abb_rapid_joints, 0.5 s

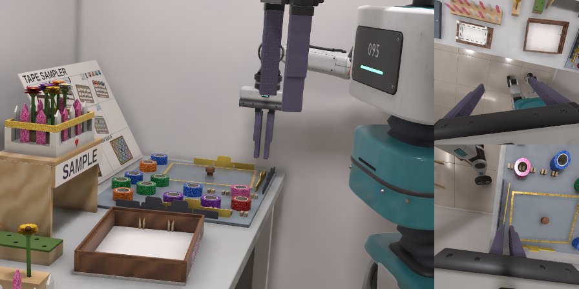R joints 113 125 -108 114 78 -96 -81, 193 -578 75, 1 0 -100, 94 -34 1, 13. L joints 136 46 -102 112 -52 99 -114, 345 188 336, 0 0 -100, 0 -100 0, 128. Torso joints 400. Camera 557 1064 458, -15 -97 -21, -99 14 6
T_ROB_R: MoveAbsJ [113.3,125.4,-107.9,113.6,78.4,-96.2,-80.5], vmax, fine, tool0;
T_ROB_R: g_MoveTo 12.8;
T_ROB_L: MoveAbsJ [136.4,46.0,-101.7,112.5,-52.1,98.6,-113.9], vmax, fine, tool0;
T_ROB_L: g_MoveTo 128.0;
Set_torso [399.9];

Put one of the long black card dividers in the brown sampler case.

T_ROB_R: MoveAbsJ [112.2,130.7,-111.8,116.3,75.0,-92.3,-82.6], vmax, fine, tool0;
T_ROB_L: MoveAbsJ [136.5,46.0,-101.7,112.4,-52.1,98.7,-113.9], vmax, fine, tool0;
